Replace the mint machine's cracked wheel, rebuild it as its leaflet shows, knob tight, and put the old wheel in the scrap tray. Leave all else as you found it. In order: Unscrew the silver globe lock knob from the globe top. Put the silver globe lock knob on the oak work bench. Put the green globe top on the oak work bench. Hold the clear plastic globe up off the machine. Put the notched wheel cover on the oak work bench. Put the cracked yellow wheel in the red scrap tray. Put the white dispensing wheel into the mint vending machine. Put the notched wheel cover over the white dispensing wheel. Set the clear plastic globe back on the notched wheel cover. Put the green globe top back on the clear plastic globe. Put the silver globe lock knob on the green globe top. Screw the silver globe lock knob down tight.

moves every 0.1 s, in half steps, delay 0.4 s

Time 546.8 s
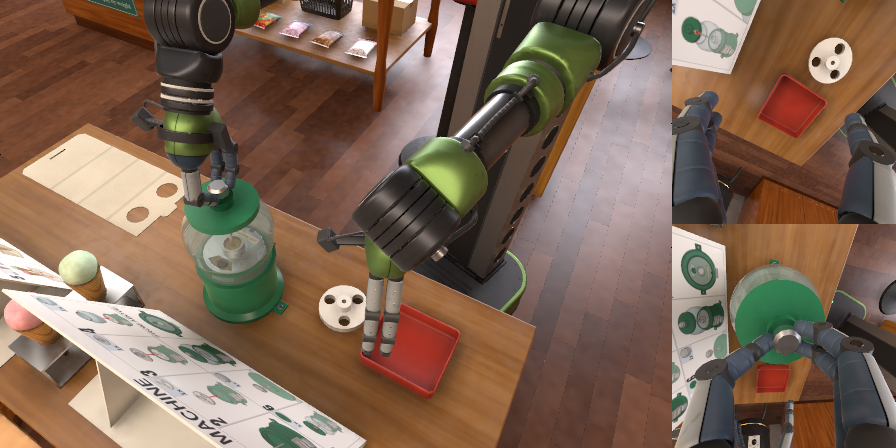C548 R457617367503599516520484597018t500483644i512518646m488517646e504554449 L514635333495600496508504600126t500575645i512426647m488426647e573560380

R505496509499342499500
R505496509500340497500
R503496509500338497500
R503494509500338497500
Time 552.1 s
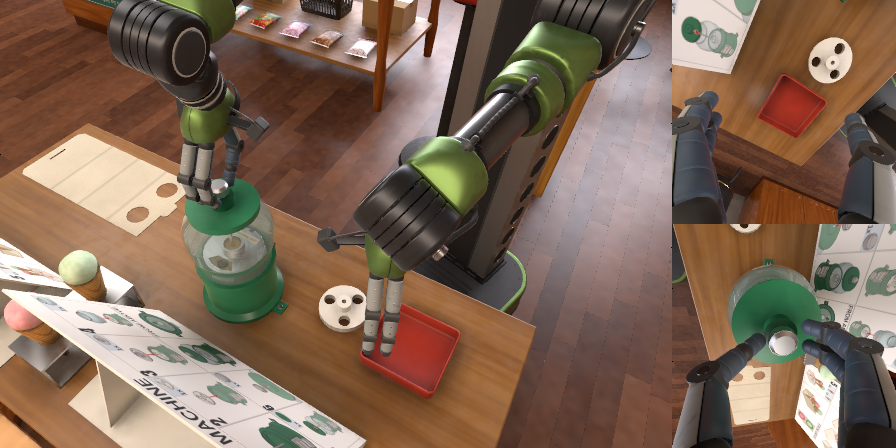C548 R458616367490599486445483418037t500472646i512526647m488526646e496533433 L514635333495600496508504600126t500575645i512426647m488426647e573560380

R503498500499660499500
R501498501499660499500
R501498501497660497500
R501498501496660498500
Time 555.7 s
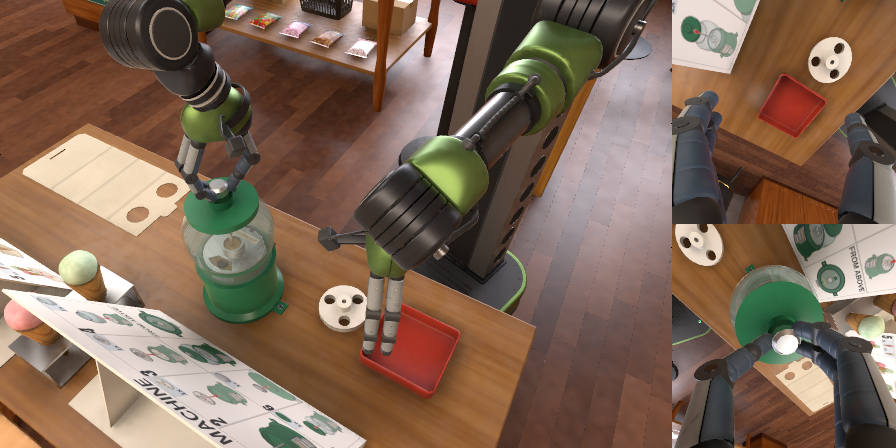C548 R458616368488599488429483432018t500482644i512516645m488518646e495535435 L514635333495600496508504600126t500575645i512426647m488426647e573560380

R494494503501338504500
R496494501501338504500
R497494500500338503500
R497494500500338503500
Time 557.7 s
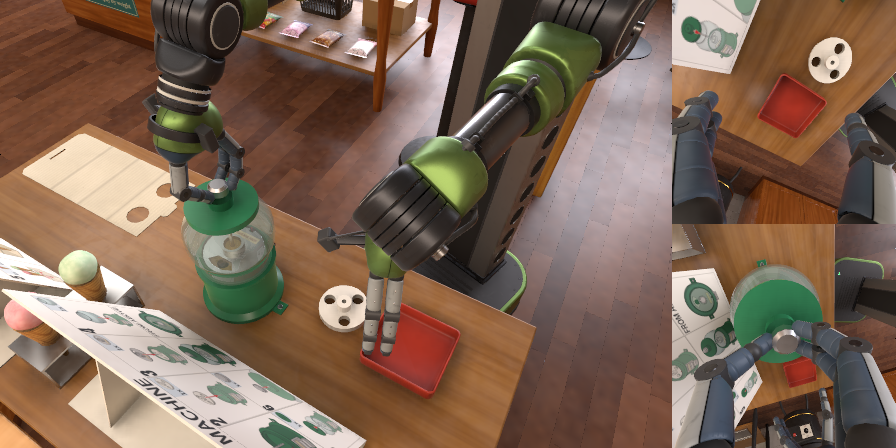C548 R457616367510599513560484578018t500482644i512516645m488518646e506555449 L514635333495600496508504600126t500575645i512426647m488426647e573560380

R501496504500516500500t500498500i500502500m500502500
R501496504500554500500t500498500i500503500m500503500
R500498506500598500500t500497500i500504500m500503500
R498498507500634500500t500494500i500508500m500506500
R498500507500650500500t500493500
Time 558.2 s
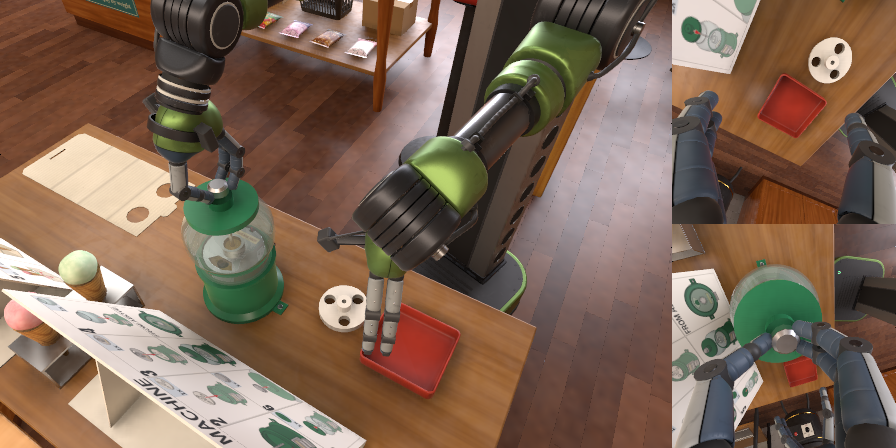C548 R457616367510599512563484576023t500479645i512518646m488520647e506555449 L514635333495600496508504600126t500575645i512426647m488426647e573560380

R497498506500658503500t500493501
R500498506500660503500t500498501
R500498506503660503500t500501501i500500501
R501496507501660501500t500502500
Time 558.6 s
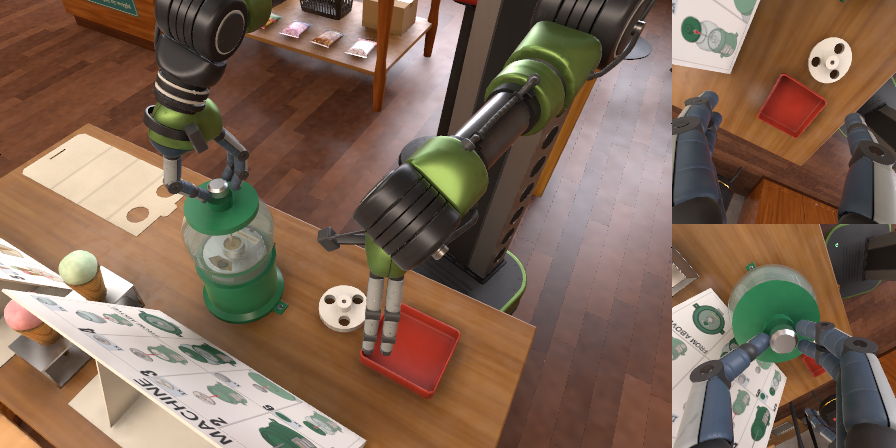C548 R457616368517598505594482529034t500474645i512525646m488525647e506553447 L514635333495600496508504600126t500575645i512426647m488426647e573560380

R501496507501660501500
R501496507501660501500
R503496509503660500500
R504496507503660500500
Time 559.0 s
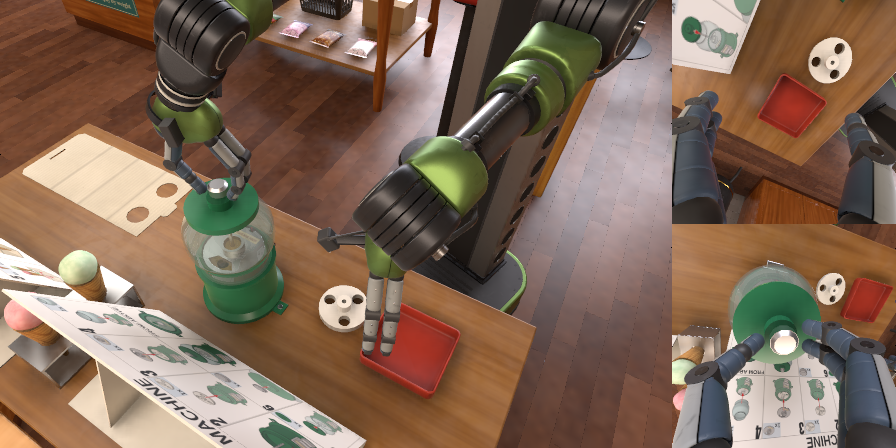C548 R457616368516598492589483457038t500472646i512527646m488526647e504547440 L514635333495600496508504600126t500575645i512426647m488426647e573560380

R505496509503660500500
R505496506501660499500
R505496506501660499500
R505496506501662499500
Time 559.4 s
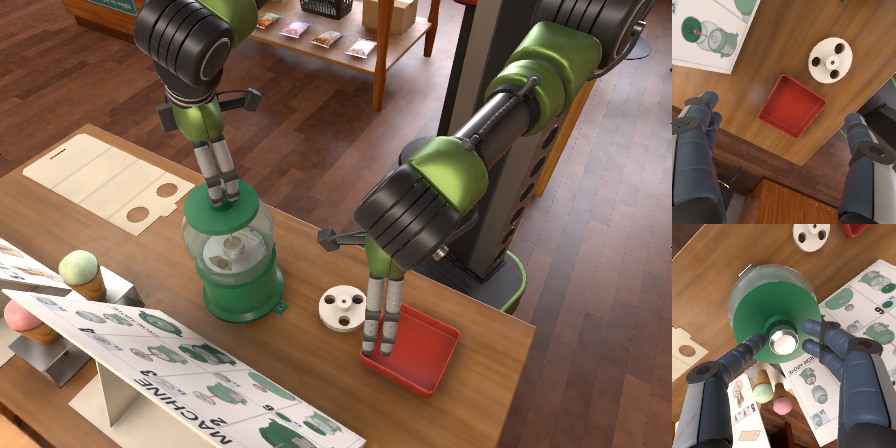C548 R457616368502598483516483403037t500472646i512526647m488526647e500538435 L514635333495600496508504600126t500575645i512426647m488426647e573560380

R505496506500662497500
R506496503500660497500
R504496504500660497500
R504496502500660497500
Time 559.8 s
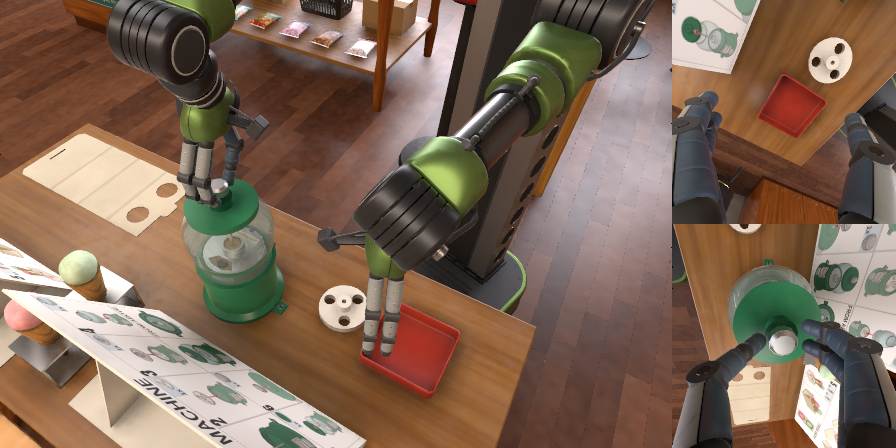C548 R458616367490599486445483418037t500472646i512526647m488526647e496533433 L514635333495600496508504600126t500575645i512426647m488426647e573560380

R504498502499660499500
R503498500499660499500
R501498501499660499500
R500498500497662500500
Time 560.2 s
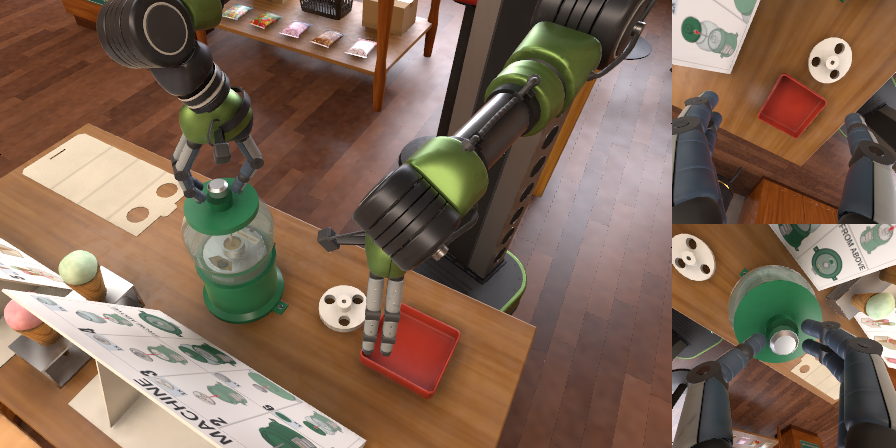C548 R458616367483599498402483488037t500472646i512526647m488526647e496540439 L514635333495600496508504600126t500575645i512426647m488426647e573560380

R500498500497660500500
R500498500497660500500
R499498501497660500500
R499498501496652501500
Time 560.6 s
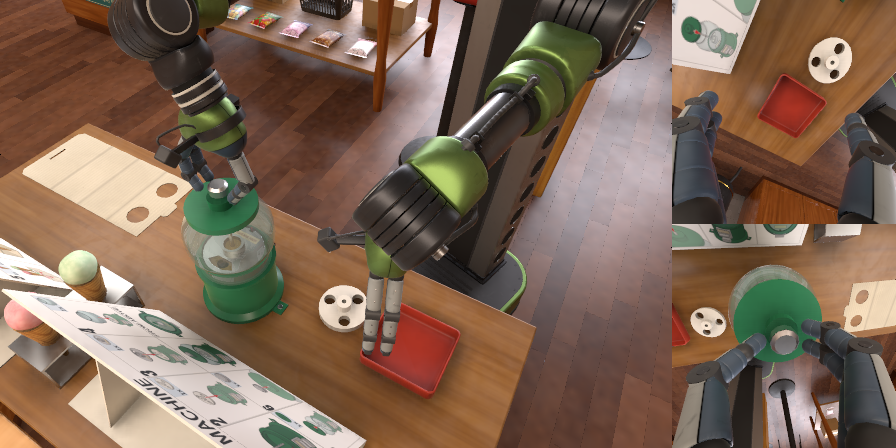C548 R457616367489598514434482573037t500472646i512526647m488526647e499549445 L514635333495600496508504600126t500575645i512426647m488426647e573560380

R499498499496612501500
R500498497496566501500
hold
hold
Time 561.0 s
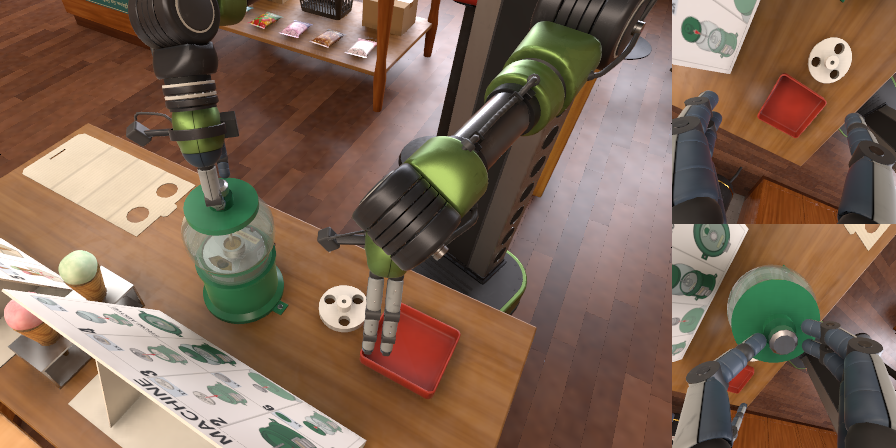C548 R457616368501598518502482598037t500472646i512526647m488526647e504554449 L514635333495600496508504600126t500575645i512426647m488426647e573560380

hold
hold
R501498504501498501500t500504500i500495500m500496500
Rt500512500i500489500m500489500
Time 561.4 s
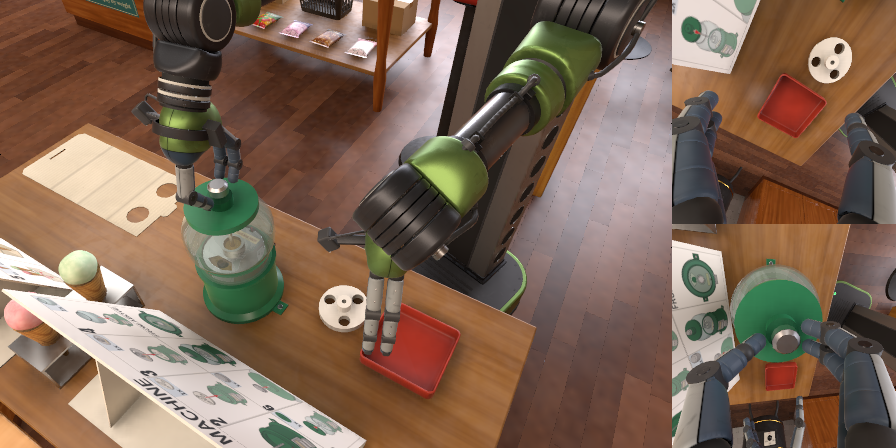C548 R457616367507599514539484591037t500472646i512526647m488526647e505554450 L514635333495600496508504600126t500575645i512426647m488426647e573560380

R503498503500494500500t500509497i500492498m500493498
R503498503500484500500t500502500i500497500m500498500
R504498504500446500500t500505499i500496499m500497499
R506496503500402500500t500519493i500485495m500486496
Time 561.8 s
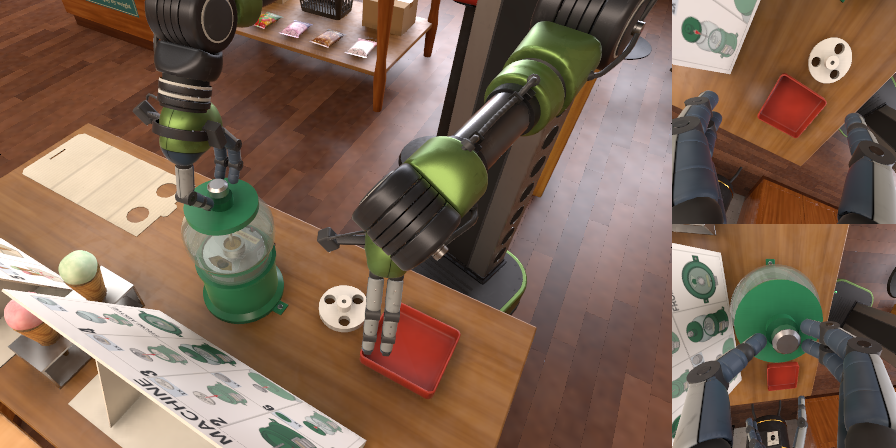C548 R457616367506599515539484591030t500476646i512522647m488523647e505555449 L514635333495600496508504600126t500575645i512426647m488426647e573560380

R506498503500366500500t500532484i500475489m500476490
R506498503500348500500t500536479i500471486m500474488
R507496505499342499500
R507496507499340499500t500534481
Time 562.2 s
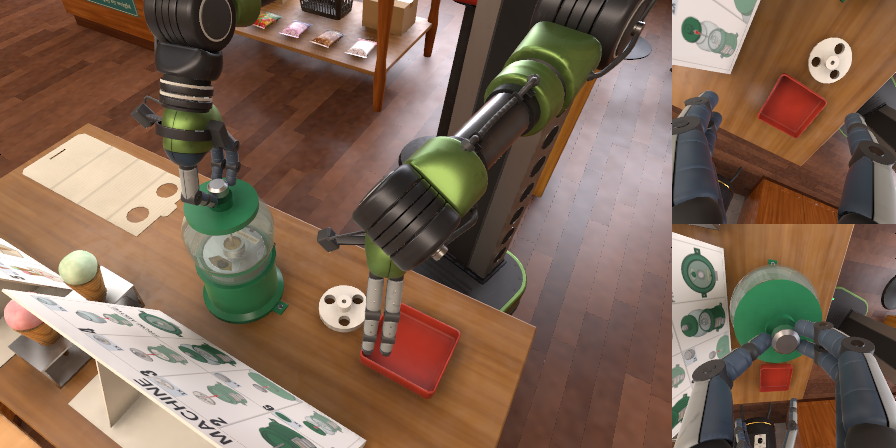C548 R457616367501599517510483598020t500480645i512518647m488517646e504554449 L514635333495600496508504600126t500575645i512426647m488426647e573560380

R505496509499338496500t500533481
R505496509500338497500
R503494509500338497500
R503494509500340497500
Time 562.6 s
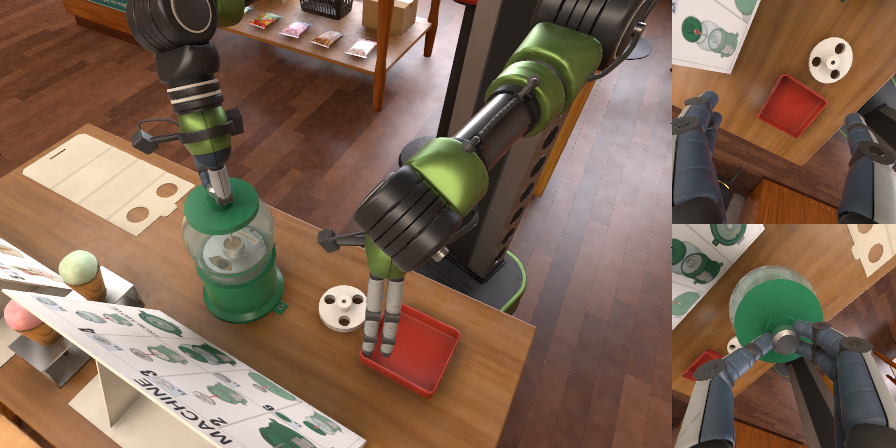C548 R458616367488598513434482573018t500482644i512517646m488516645e501550447 L514635333495600496508504600126t500575645i512426647m488426647e573560380

R501494510500340497500
R500494508503340497500
R498494510501338499500
R497494508503338500500
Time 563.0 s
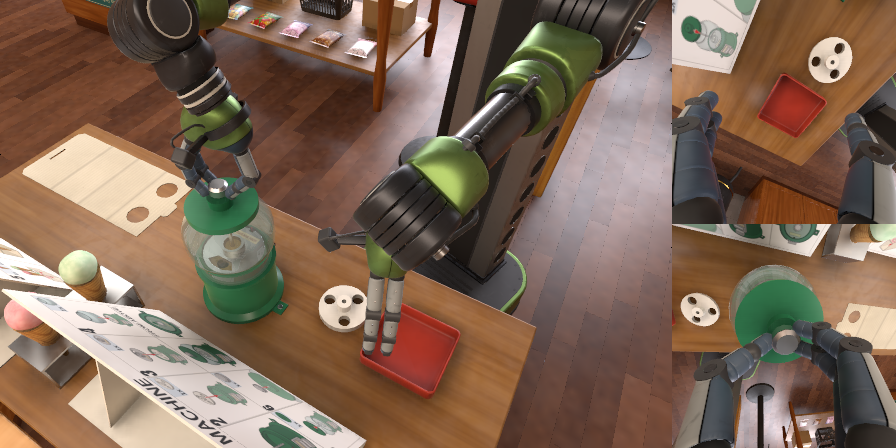C548 R458616367483598499402483498018t500482644i512517646m488516645e497543441 L514635333495600496508504600126t500575645i512426647m488426647e573560380

R497494508503338500500
R495494507503338500500
R494494505501338501500
R496494504501338501500
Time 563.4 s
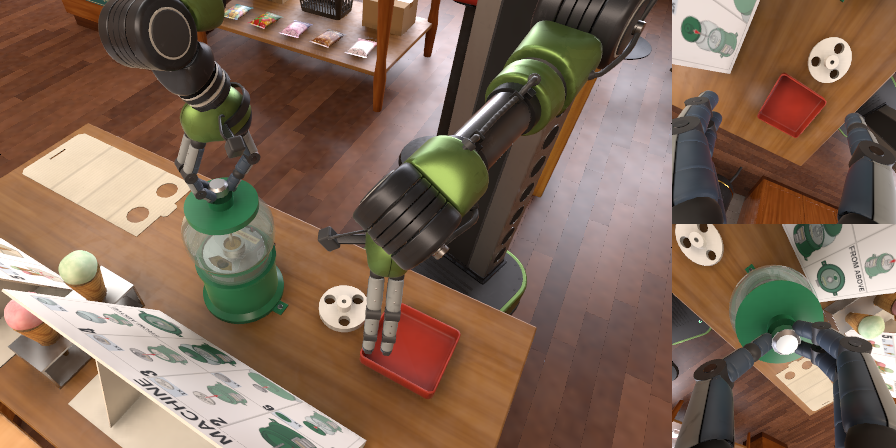C548 R458616368488599488429483432018t500482644i512517646m488516645e495535434 L514635333495600496508504600126t500575645i512426647m488426647e573560380

R496494504501338504500
R496494501501338504500
R497494500501338504500
R497494500501338504500t500532482m500474488
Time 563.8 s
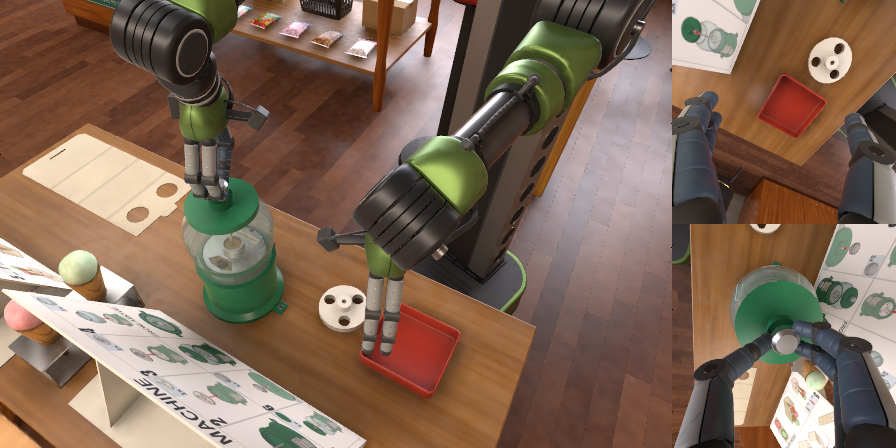C548 R457616368502598483505483402018t500482644i512517646m488516645e498537434 L514635333495600496508504600126t500575645i512426647m488426647e573560380

R499494499500338503500
R499494499498338504500
R500494497497338503500
R501494499497338503500
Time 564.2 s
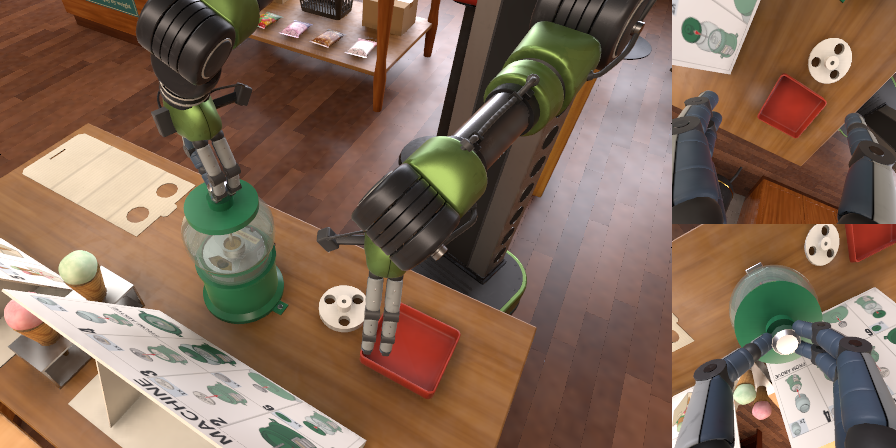C548 R457616368514598490578483439018t500482644i512517646m488516645e503545439 L514635333495600496508504600126t500575645i512426647m488426647e573560380

R503494497497340503500
R504494499497348503500
R504494499497386503500
R503494500496432501500
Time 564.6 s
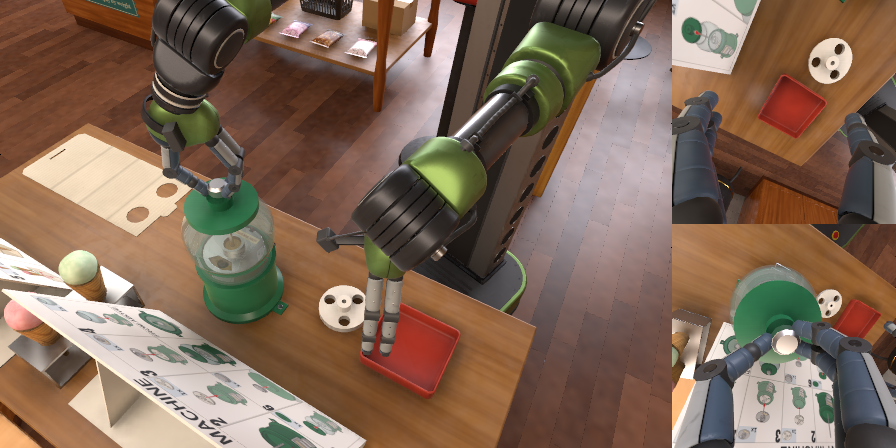C548 R457616367518598504596482519018t500482644i512517646m488516645e506552445 L514635333495600496508504600126t500575645i512426647m488426647e573560380

hold
hold
hold
hold
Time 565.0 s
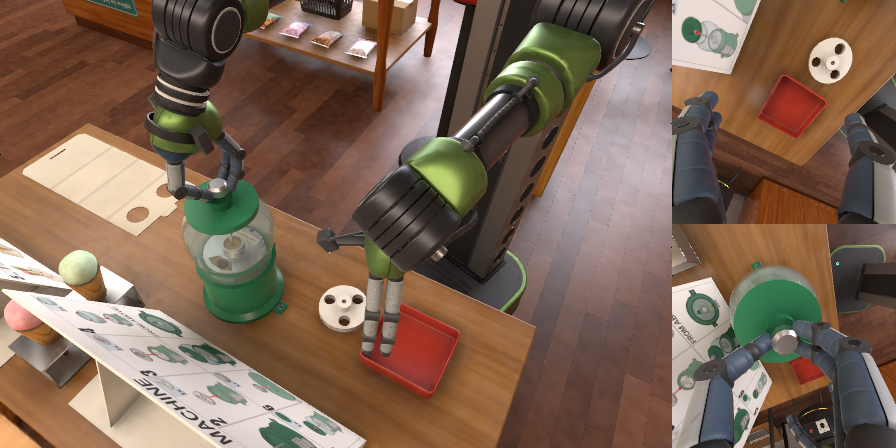C548 R457616367510599514564483575018t500482644i512517646m488516645e506554449 L514635333495600496508504600126t500575645i512426647m488426647e573560380

R500494503500502500500t500525488i500479490m500480491
R500494503500504500500t500509497i500492498m500493498
R500494503500506500500t500499500i500501500m500501500
R501494504499516501500t500498500i500502500m500502500
R500496506500554500500t500497500i500503500m500503500
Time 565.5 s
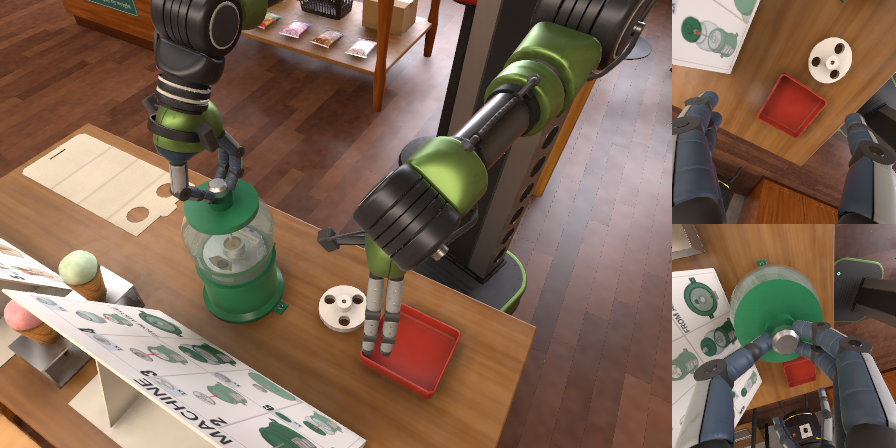C548 R457616367510599513560484578018t500482644i512517646m488516645e506555449 L514635333495600496508504600126t500575645i512426647m488426647e573560380

R500498506500598500500t500497500i500503500m500503500
R498498507500634500500t500494500i500507500m500507500
R498500507500650500500t500493501i500506500
R498498507500658503500
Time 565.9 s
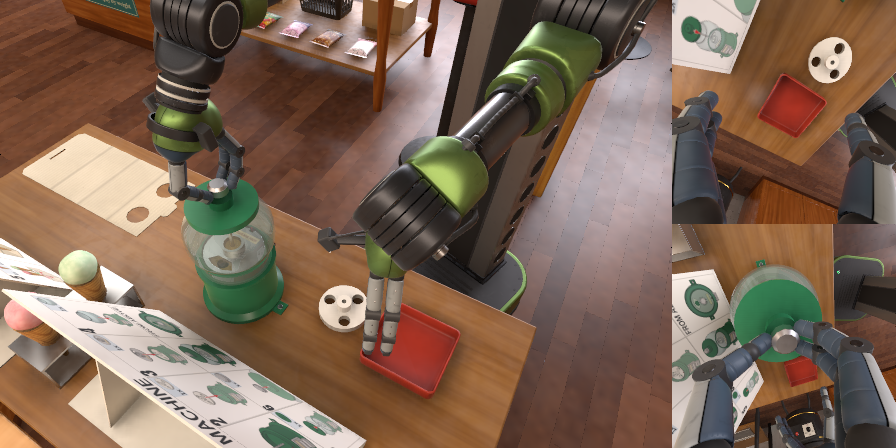C548 R457615367511599512564484575024t500479644i512520647m488519646e506555449 L514635333495600496508504600126t500575645i512426647m488426647e573560380

R500498506500660503500t500499501
R500498506501660504500
R500496506501660501500
R501496507501660501500
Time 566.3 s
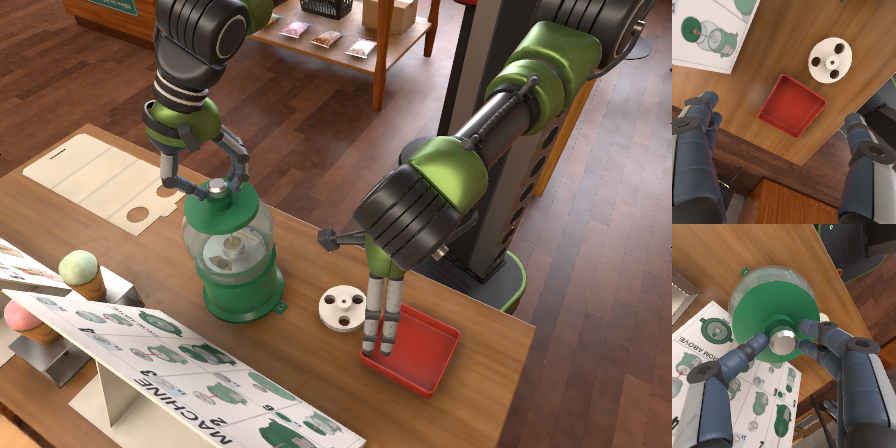C548 R457616368518598501598482509038t500471645i512526647m488525646e506552445 L514635333495600496508504600126t500575645i512426647m488426647e573560380

R503496509501660501500
R503496509503660500500
R504496507503660500500
R505496506501660499500
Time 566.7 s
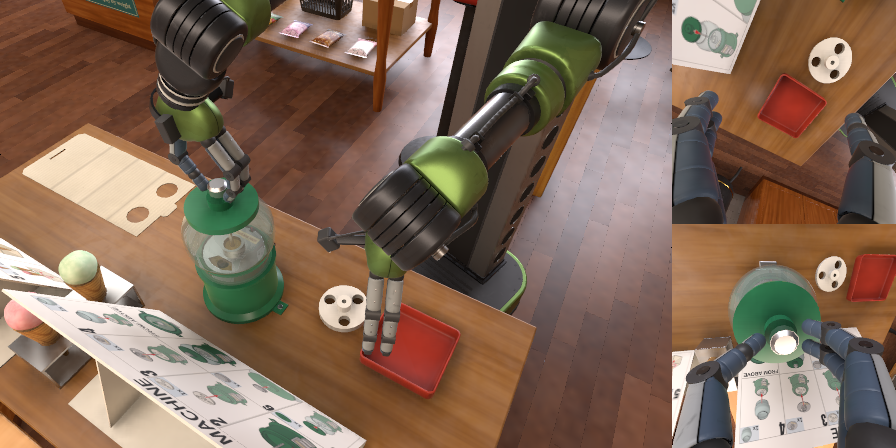C548 R457616368513598489578483439037t500472646i512527647m488526646e503545439 L514635333495600496508504600126t500575645i512426647m488426647e573560380

R505496506501660499500
R505496506501660499500
R505496506501662499500
R505496506501662499500
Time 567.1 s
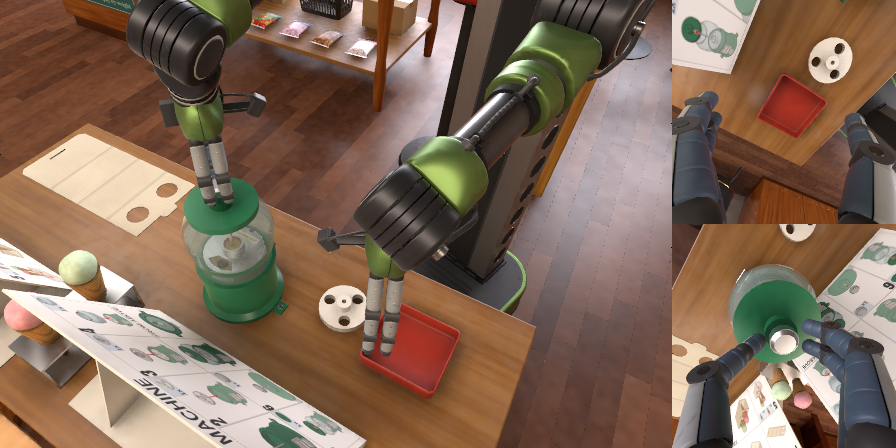C548 R458616367499598483495483402037t500472646i512527647m488526646e498536434 L514635333495600496508504600126t500575645i512426647m488426647e573560380

R506496503500660497500
R504496504500660497500
R504498502499660499500
R504498502499660499500
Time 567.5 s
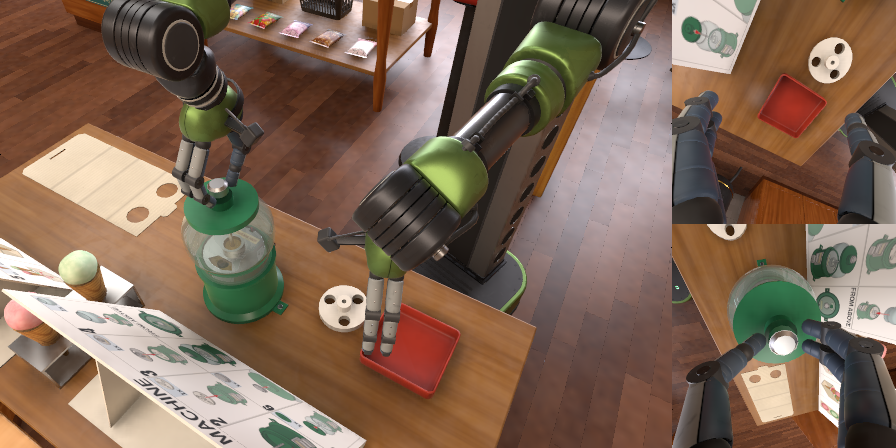C548 R458616367487598488429483432037t500472646i512527647m488526646e495535434 L514635333495600496508504600126t500575645i512426647m488426647e573560380

R503498500499660499500
R501498501497660497500
R501498501496662498500
R500498500497662500500
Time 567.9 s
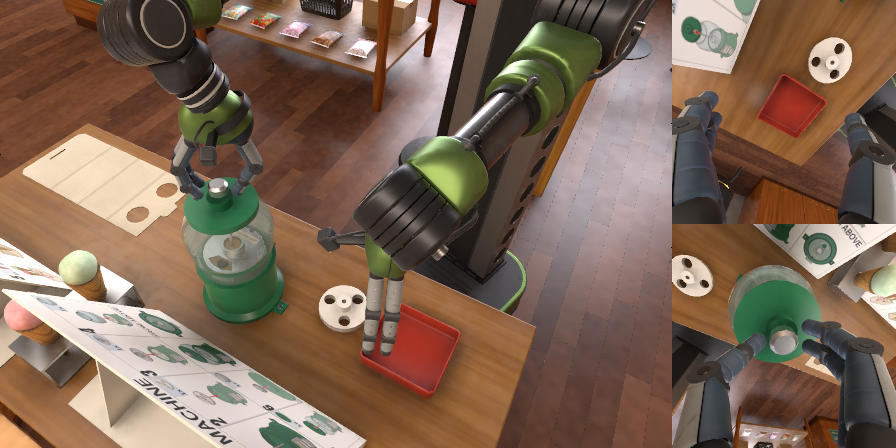C548 R458616367483598502402482509037t500472646i512527647m488526646e497543441 L514635333495600496508504600126t500575645i512426647m488426647e573560380

R500498500497660500500
R499498499497660500500
R497498500496652501500
R499498499496612501500
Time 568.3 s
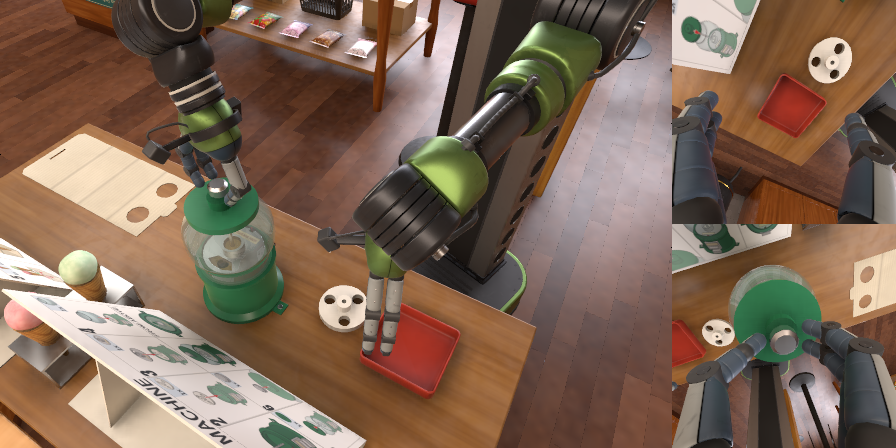C548 R457616367490598514443483580037t500472646i512527647m488526646e501551447 L514635333495600496508504600126t500575645i512426647m488426647e573560380

R501498499497566503500
R501498501499528501500
R503498503
hold
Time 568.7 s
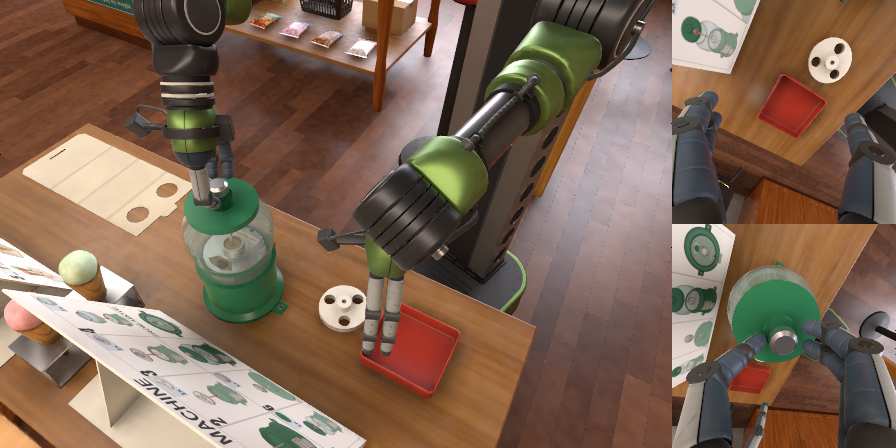C548 R457616367504599517521483596037t500472646i512527647m488526646e504554449 L514635333495600496508504600126t500575645i512426647m488426647e573560380

hold
R503498503500498500500t500505500i500495500m500497501
R501498504500496500500t500512500i500488500m500489501
R501498504500494500500t500509497i500493498m500494499
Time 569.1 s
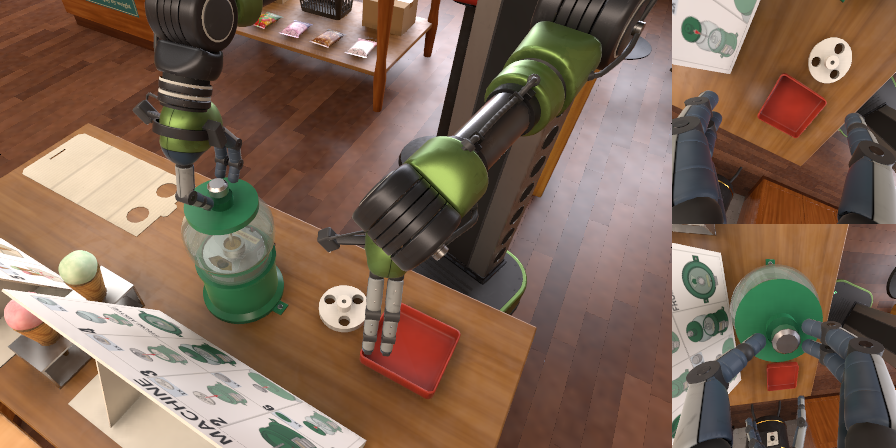C548 R457616367507599515540484590037t500472646i512527647m488526646e505555449 L514635333495600496508504600126t500575645i512426647m488426647e573560380

R500498503500484500500t500503500i500497500m500497500
R503498503500446500500t500503499i500497499m500497499
R506498503500402500500t500518494i500487496m500486496
R507498505500366500500t500530485i500476490m500475490
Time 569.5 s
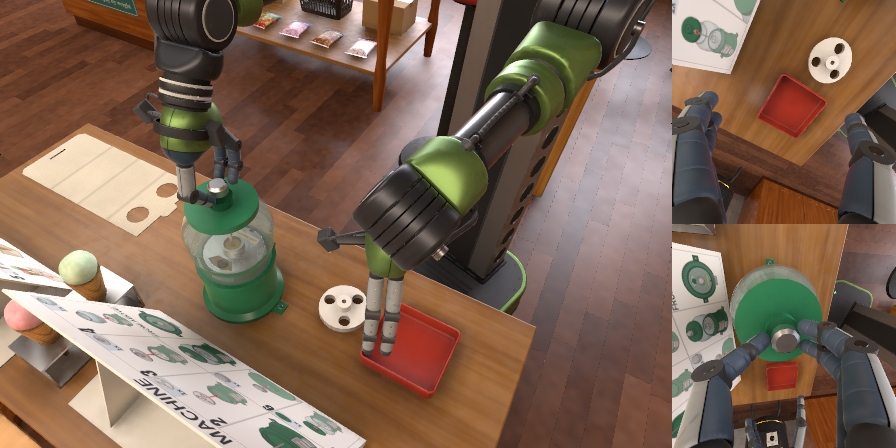C548 R457616367506599515538484591023t500479645i512519646m488520647e505555450 L514635333495600496508504600126t500575645i512426647m488426647e573560380

R507498505499348499500t500536478i500473487m500471486
R507498505499342499500t500536479i500475488m500473487
R507496507499340499500t500534480
R507496507499340499500i500475488m500472487
